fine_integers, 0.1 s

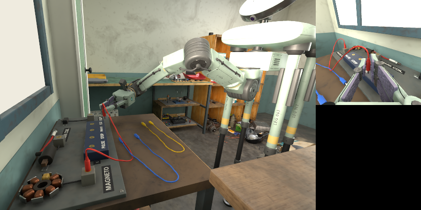R 851 -180 108, 83 52 -20, 54 -84 1, 10. Base. Camera 1020 451 310, -53 -80 -27, -84 54 5
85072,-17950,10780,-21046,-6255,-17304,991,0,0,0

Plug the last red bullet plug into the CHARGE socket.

87583,-16645,9980,-20447,-5524,-18502,19,10,0,0
